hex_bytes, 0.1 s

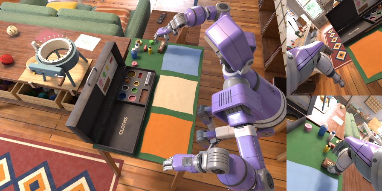R 85 1004 1079, 0 100 0, -94 0 34, 47, tips 15 16 125, 24 78 125, 7 78 125, -10 40 66. L 117 888 218, 0 100 0, 98 0 -18, 96, tips 15 12 123, 21 -106 124, 4 -106 125, -13 -107 122. Base. Camera 1096, -4 84 54, 100 4 0

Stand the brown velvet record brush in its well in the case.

7A081A86A80080080082D800800800800800800800800800800800800800800800800800800000800800800800800800800800800800800800800800800
